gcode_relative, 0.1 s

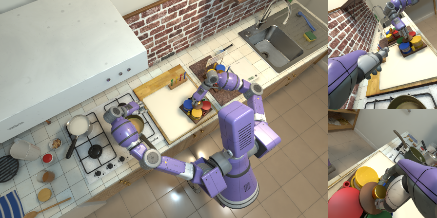R 476 -94 143, 1 -1 -100, -20 98 -1, 28, tips 14 26 124, 24 70 125, 6 68 124, -10 40 63. L 558 333 299, 0 -10 -100, -31 95 -9, 0, tips 65 -95 80, 23 -80 105, 5 -84 111, -13 -79 106. Base. Camera 95 435 1411, 33 -21 -92, -53 -85 1

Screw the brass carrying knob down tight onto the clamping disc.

T1 G91 G1 X0.1 Y-0.3 Z-0.3 A0.1 B0.2 C-11.9 S12.7
T1 M100 (thumb) -0.1 -2.4 0.8
T1 M100 (index) 0.0 1.0 0.7
T1 M100 (middle) 0.0 1.5 0.6
T1 M100 (ring) 0.0 -0.4 -0.9
